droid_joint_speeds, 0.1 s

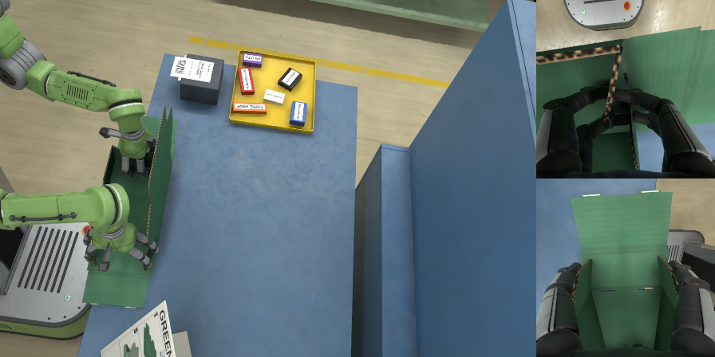R joints -4 -25 44 89 128 138 -50, 400 -175 868, 0 0 -100, -100 -2 0, 121, tips 19 -70 148, 18 68 148, -18 81 141, -18 -81 141. L joints -19 -20 27 98 136 123 60, 388 99 829, 9 -1 -100, 11 99 0, 0, tips 18 -10 131, 18 -24 134, -18 0 127, -18 16 133. Torso joints 774. Base. Camera 642 -627 2064, 6 52 -85, 99 11 13

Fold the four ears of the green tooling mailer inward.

[0.00, 0.00, 0.00, 0.00, 0.00, 0.00, 0.00, 0.07, 0.000, 0.000, 0.000, 0.000, 0.000, 0.000, 0.000, 0.000, 0.000, 0.000, 0.000, 0.000, 0.00, 0.00, 0.00, 0.00, 0.00, 0.00, 0.00, 1.00, 0.000, 0.000, 0.000, 0.000, 0.000, 0.000, 0.000, 0.000, 0.000, 0.000, 0.000, 0.000, 0.000, 0.000, 0.000, 0.00]
